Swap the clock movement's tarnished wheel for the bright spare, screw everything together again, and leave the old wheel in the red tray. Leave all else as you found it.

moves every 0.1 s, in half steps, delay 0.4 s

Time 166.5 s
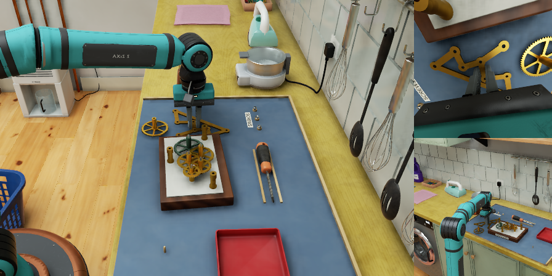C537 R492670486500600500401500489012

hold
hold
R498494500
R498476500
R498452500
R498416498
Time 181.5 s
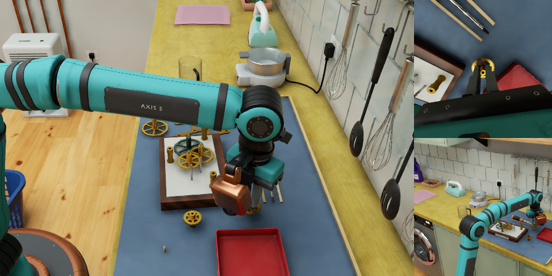C537 R525661401500600500580500440012

hold
R498498501500500500511
hold
hold
hold
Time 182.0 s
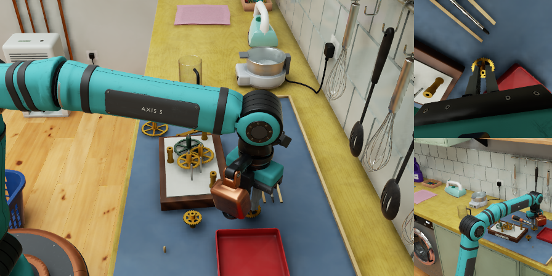C537 R525663401500600500580500440012

R497488500
R497470500
R495442504
R489414508
R472406526500502500500
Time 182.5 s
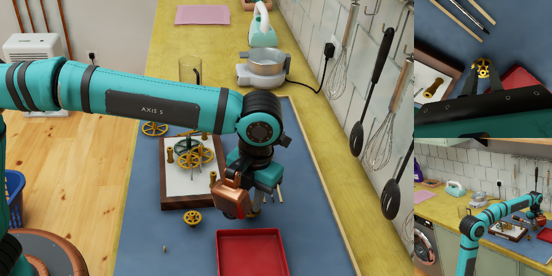C537 R525663401500600500580500440023

R449418546500504500500
R426444568500506500500
R410470584500508500500
R400486593500508500500
R397496595500510500500
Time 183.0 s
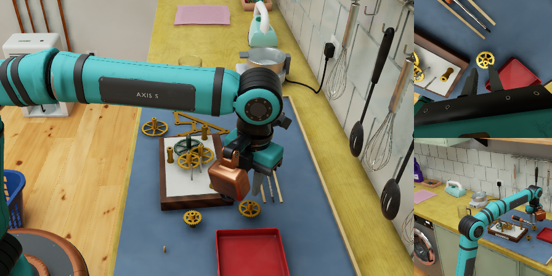C537 R522648404500600500580500439023

R397500595500508500500
R398502591500508500500
R414508577500508500500
R437518556
R463520534
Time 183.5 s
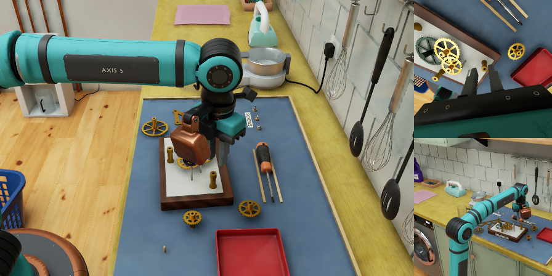C537 R502645422500600500576500435023

R484516515
hold
hold
hold
hold
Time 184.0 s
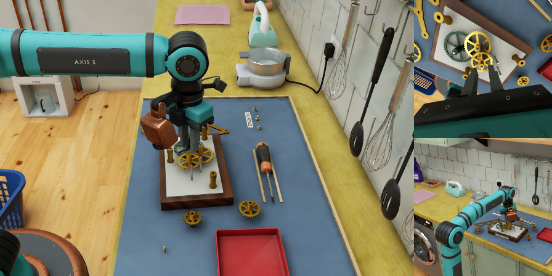C537 R490648434500600499573499432023

hold
R497510500
R497522500
R497532500
R497530500
R499520499
hold
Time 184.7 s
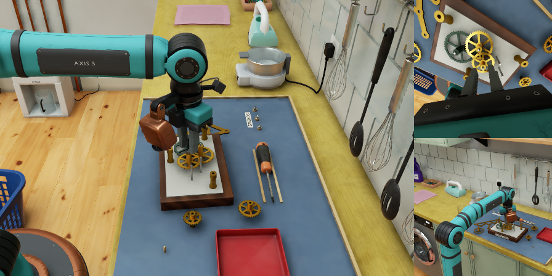C537 R490650434500600500573500432023

hold
R497500500500500500495
hold
R497498500500500500495
hold
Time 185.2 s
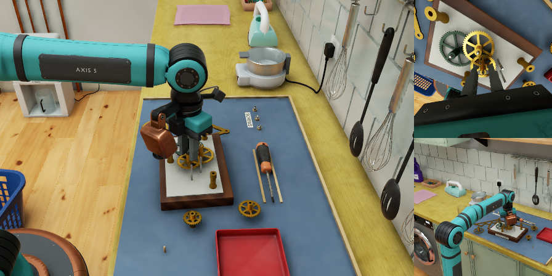C537 R490654434500600500573500432023

R497496500501500499496
hold
R497498500500500500497
hold
R497496500500500500497
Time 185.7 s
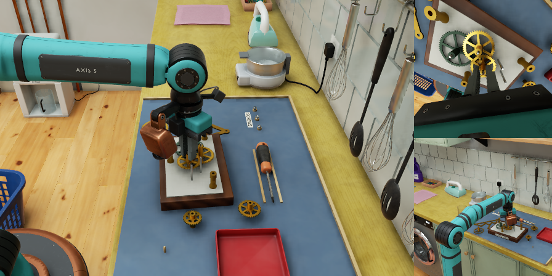C537 R490654434500600500573500432013

R499482501500500500497
R497466500500500500497
R497450500500500500497
R497442500500500500497
R499440499500500500497
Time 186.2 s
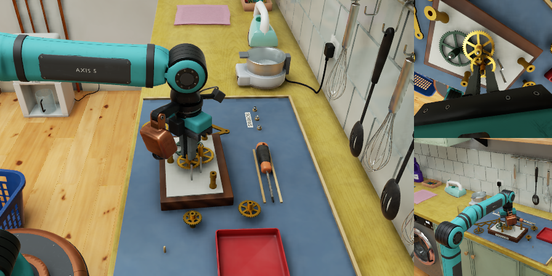C537 R490654434500600500573500432012

R497442494500500500497
R491452476500500500505
R483462450
R473476418
R466486393
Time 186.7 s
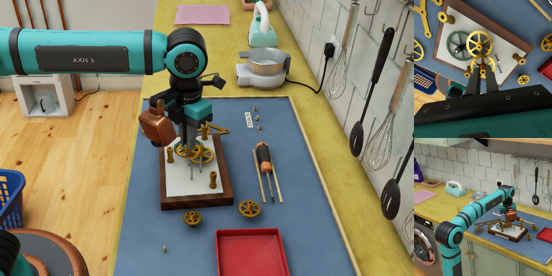C537 R490645434500600500573500432012

R462494377
R460498371
R461502373
R462508377
R467532394
